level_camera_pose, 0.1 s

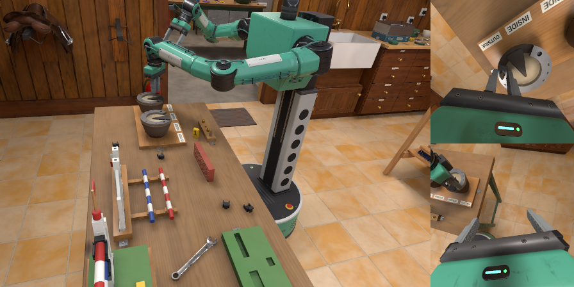R -195 432 1612, -44 82 -36, -63 0 77, 110. L -232 580 1317, 0 100 0, -40 0 -92, 21. Base. Camera 698, 5 55 84, 100 -9 0
R451608653456582464437500577110 L442645579500600500460500408021 B500500500

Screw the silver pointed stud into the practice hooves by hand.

L442645579500600500460500408000
